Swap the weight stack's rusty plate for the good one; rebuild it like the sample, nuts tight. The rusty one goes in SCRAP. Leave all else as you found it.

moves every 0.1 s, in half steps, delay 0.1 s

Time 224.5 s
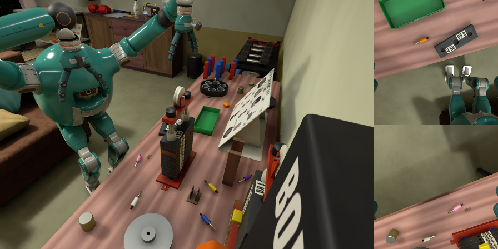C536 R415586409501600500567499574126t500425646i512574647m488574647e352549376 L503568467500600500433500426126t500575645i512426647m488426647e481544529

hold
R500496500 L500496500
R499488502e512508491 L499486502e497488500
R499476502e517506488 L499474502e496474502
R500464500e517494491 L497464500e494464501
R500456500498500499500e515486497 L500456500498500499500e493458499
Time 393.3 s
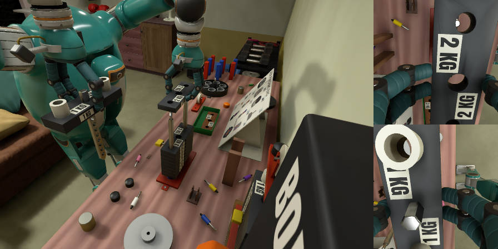C536 R446557346501600499407501537049t500445645i512512645m488512645e383517310 L506574384500600501408500538050t500557645i512490644m488490644e493513458

L499500503e500502500
Le498498501
hold
hold
L499498503502500503500
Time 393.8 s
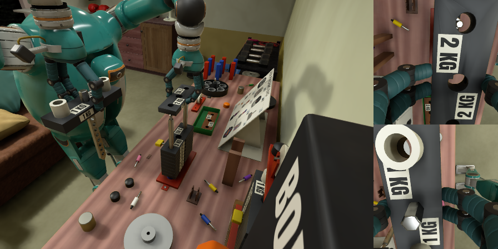C536 R446558346500600499407501537049t500445645i512512645m488512645e383517310 L506576384500600500408500538050t500557645i512490644m488490644e493514457

L500502504
L498512505502500503500
L497518504
L498522501
L498518501
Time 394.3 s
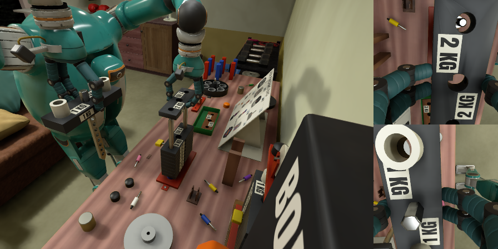C536 R446557346500600499407501537049t500445645i512512645m488512645e383517310 L506580384499600502408498538050t500557645i512490644m488490644e494516457

L498508501
hold
hold
hold
L497500504498500501500
L498506505
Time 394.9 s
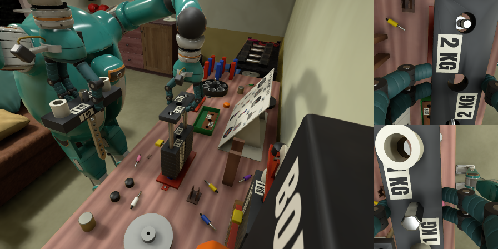C536 R446557346500600499407501537049t500445645i512512645m488512645e383517310 L506583384499600501408498538050t500557645i512490644m488490644e495518457

L498510505
L499512503
L498518501
L498522501
L499524503
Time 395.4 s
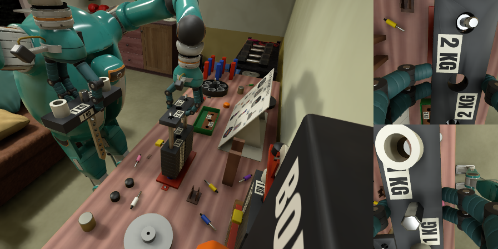C536 R446557346500600499407501537049t500445645i512512645m488512645e383517310 L506588384499600501408499538050t500557645i512490644m488490644e496520458

L497526504
L497526502e503512496
L498526501e503512496
L498526501e503514496
L497526504e503514498
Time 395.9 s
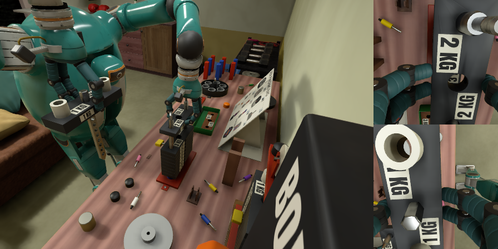C536 R446558346500600499407501537049t500445645i512512645m488512645e383517310 L506597384499600501408499538050t500557645i512490644m488490644e497524457

L497524504e501514497
L497526502e501516497
L497526502e502516495
L497528502e503518496
L497524504e503514496
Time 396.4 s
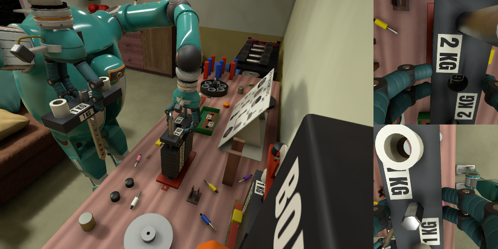C536 R446558346500600499407501537049t500445645i512512645m488512645e383517310 L506606384499600501408499538050t500557645i512490644m488490644e498529456

L497520502e501512497
L497518502e501512497
L497512502e501508497
Le501504497
L497496502
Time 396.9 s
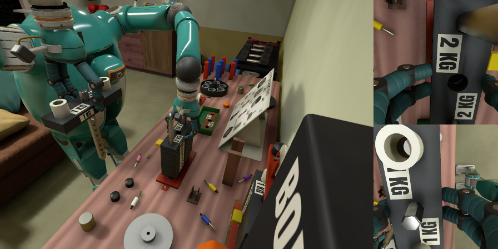C536 R446558346500600499407501537049t500445645i512512645m488512645e383517310 L506613385499600501408499538050t500557645i512490644m488490644e498532455

hold
hold
Lt500507501i500489499m500489499
Lt500509500i500490498m500490498
Lt500510499i500490497m500490497
L499506503t500511498i500488500m500488500
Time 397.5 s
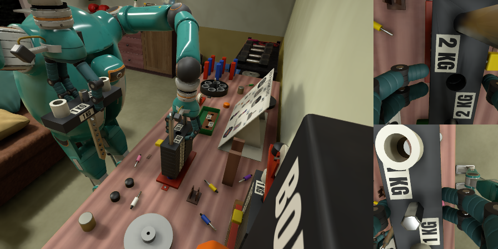C536 R446557346500600499407501537049t500445645i512512645m488512645e383517310 L506613385499600501408498538063t500563646i512483642m488483642e498532455

Lt500508499i500495503m500495503
Lt500503500i500499504m500499504
Lt500499500i500503503
Lt500498501i500503502m500503502
hold
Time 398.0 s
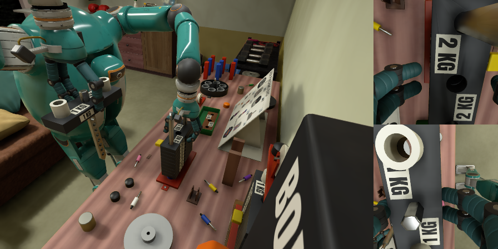C536 R446558346500600499407501537049t500445645i512512645m488512645e383517310 L506614385498600501408498538076t500570645i512477645m488477646e498533455

hold
Lt500499500
hold
L500496500t500490500i500488500m500488500
L500480500t500478500
L500458500t500478500
L499432503t500481499i500496500
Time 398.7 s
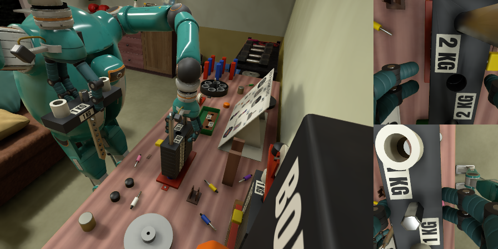C536 R446558346500600499407501537049t500445645i512512645m488512645e383517310 L506612385498600501408498538072t500559646i512471646m488471647e498532455

L501410502t500493500i500504500m500503500
L499398503t500497500i500505499m500505499e489442509
R502490503 L498394501t500497500i500499500m500499500e483442507
R512490514 L499400503t500495500
R529492527 L499410503500498500500t500495500
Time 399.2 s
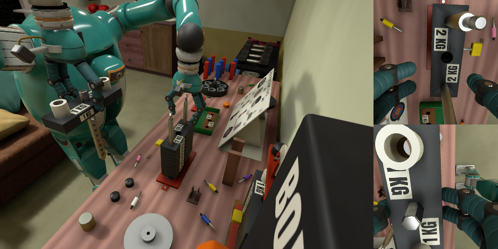C536 R446558346500600499407501537049t500445645i512512645m488512645e383517310 L506589385498600501408498538056t500543646i512471646m488470646e496519458

R550496545 L503436510500488500500t500495500
R569496558e593490515 L504456519500474500500t500495500
R577496569e602488523 L508476539500458500500t500492499i500506499m500506499
R581496571e608490534 L510490559502446499500t500481496i500514497m500515497
R581496571e602494539 L514496582502442499500t500499500i500499500m500499500
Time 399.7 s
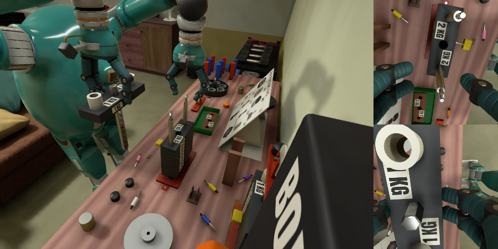C536 R460559358500600499407500537049t500445645i512512645m488512645e404516313 L507573389499600500402499520050t500535645i512468646m488468646e495511462

R581496571e597494547 L517498596500440500500t500505501
R579496572e592494554 L518498607500440500500
R579498572e588496559 L518502609501440502500i500496501
R577496567e576494563 L518502607500440500500e498476595
R570496559e565496560 L518508607502440499500e492482592
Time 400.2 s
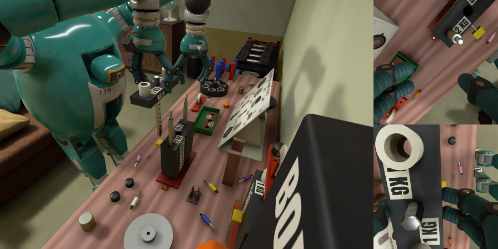C536 R483561378500600499407500537049t500445645i512512645m488512645e431516326 L512573414499600500406499465049t500534645i512468646m488468646e498504487

R551496547e545498548 L517514605502442499500e491490590
R533502530e529502532 L518526602503442501500e490500585
R517508514e512502514 L517530600503440501500e487504583
R506514506e506506503 L517538600500440500500e486510581
R501506502e502502499 L517540600500442500500
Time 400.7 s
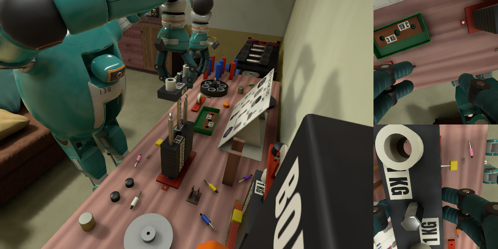C536 R496564389500600499407500537049t500445645i512512646m488512645e443517337 L517578443499600500439499421050t500534645i512467647m488467646e495502512

R498494501e497496499 L516540599502442499500
Re496492500 L518538598502440499500
L519540599502440499500
R498492501 L517544600500440500500
L516542599500442500500
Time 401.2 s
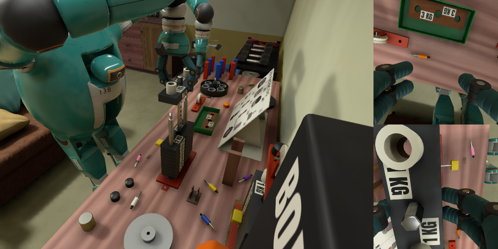C536 R496566389500600499407501537049t500445645i512512646m488512645e443518337 L522589470499600500491500400050t500534645i512467647m488467646e490507532

R498488501499500498500 L516540599502442499500
R498488501 L517544596502440499500e471536560
Re498494501 L517552591500440500500
L516564585500442500500e480538543
Re497492502 L514572570502442499500
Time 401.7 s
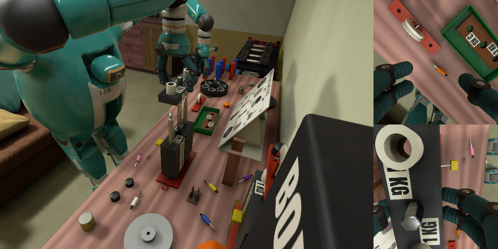C536 R496566389500600499407500538049t500445645i512512646m488512645e444519337 L526602496499600500546500411050t500534645i512467647m488467646e482516549

L507588558502440499500
Re497492502 L508588539501442497500e513532502
L502588524500444500500e520538495
L501570511500454500500e523524487
L500548504499466498500
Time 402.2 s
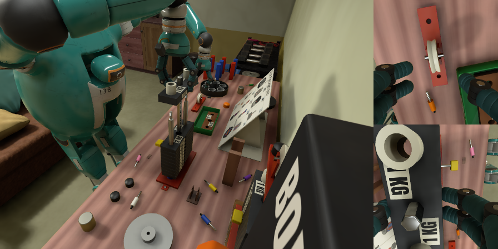C536 R496566389500600499407500538049t500445645i512512646m488512645e443518337 L529625509499600500585501448050t500534645i512467647m488467646e483525552

L498522501499482498500
L497506499
hold
L498500501500500500500
R498492501
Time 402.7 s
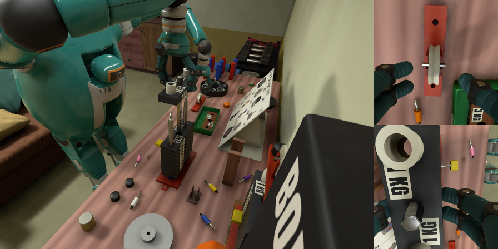C536 R496566389500600499407500538049t500445645i512512646m488512645e443518337 L529631510500600500593500462050t500534645i512467647m488467646e486527550

R498498501
R500504500 L500498500
R500510500
R498512501
R498518501
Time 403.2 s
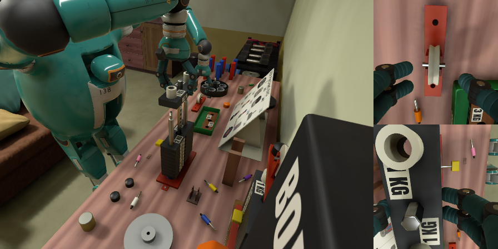C536 R496569389500600499407500538049t500445645i512512646m488512645e444520337 L529631510500600500593500463050t500534645i512467647m488467646e486527550

R498522501e500510496
R498528501e502512495
R499530503e502512495
R498530501e500514496
R498522501e499508498
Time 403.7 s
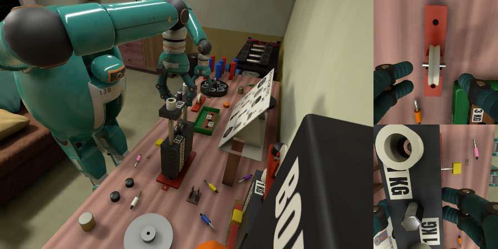C536 R496579389500600499407500538049t500445645i512512646m488512645e444524335 L529631510500600500593500463050t500534645i512467647m488467646e486527550

R498516501e499506498
R498516501e501508497
R501510502e501504497
R498508501e499504498
R498512501e499506498
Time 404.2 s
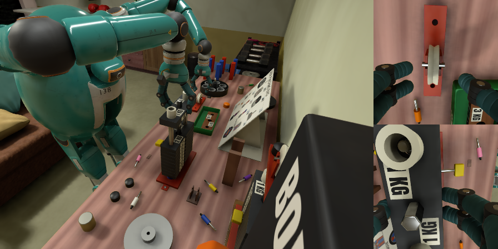C536 R496586389500600499407500538049t500445645i512512646m488512645e445527335 L529631510500600500593500463050t500534645i512467647m488467646e486527550

R500510500e499504498
R500514500e501506497
R498514501e501506497
R498516501e502506499
R498520501e502510499
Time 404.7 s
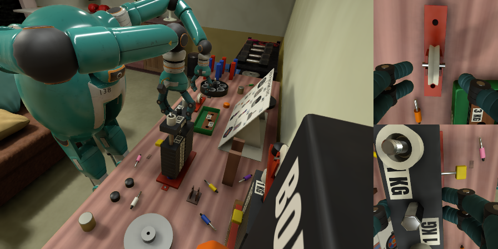C536 R496592389500600499407500538049t500445645i512512646m488512645e445531334 L529631510500600500593500463050t500534645i512467647m488467646e486527550

R498522501e502512499
R499520503e500510500
R499522503e500510500
R498522501e502510499
R498520501e502510499
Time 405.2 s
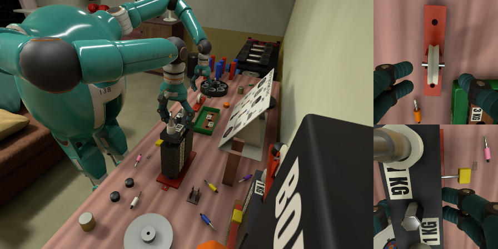C536 R496601389500600499407500538049t500445645i512512646m488512645e446535334 L529631510500600500593500463050t500534645i512467647m488467646e486526550

R500518500e502508499
R500512500e500506500
R498508501e500504500
R498498501e500498500
Re500496500
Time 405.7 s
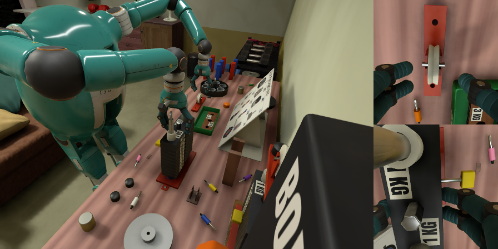C536 R496607389500600499407500538049t500445645i512512645m488512645e447539334 L529631510500600500593500463050t500534645i512467647m488467646e486527550

hold
R500494500
Rt500491500i500499498m500499498
Rt500489500i500512499m500512499
Rt500488499i500510497m500510497
Rt500489498i500512498m500512498
R499512498501500502500t500492500i500505502m500505502
